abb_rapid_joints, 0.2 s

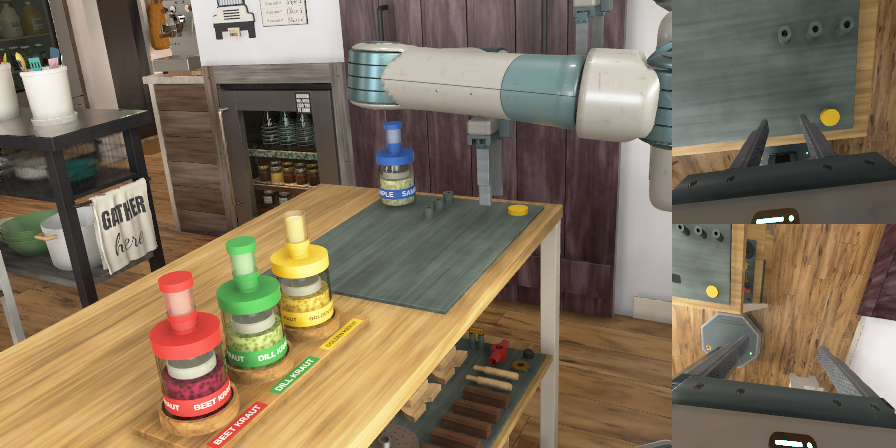R joints 119 85 -82 127 -64 116 -132, 348 -466 277, 0 0 -100, 0 -100 0, 128. L joints 96 6 -96 111 -86 83 -74, 448 -82 82, 0 1 -100, 2 -100 -1, 58. Torso joints 625. Base. Camera -35 1207 532, 53 -78 -34, -84 -53 -10
T_ROB_R: MoveAbsJ [118.5,85.4,-82.3,127.5,-64.4,116.4,-131.7], vmax, fine, tool0;
T_ROB_R: g_MoveTo 128.0;
T_ROB_L: MoveAbsJ [95.9,5.7,-95.8,110.9,-86.4,83.5,-74.3], vmax, fine, tool0;
T_ROB_L: g_MoveTo 57.5;
Set_torso [625.2];
Set_base [0.0,0.0,0.0];

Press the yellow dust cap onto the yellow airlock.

T_ROB_R: MoveAbsJ [118.7,85.4,-82.4,127.4,-64.3,116.4,-131.6], vmax, fine, tool0;
T_ROB_L: MoveAbsJ [93.2,-4.1,-97.3,102.8,-88.6,81.8,-73.4], vmax, fine, tool0;
Set_base [0.1,0.0,0.0];
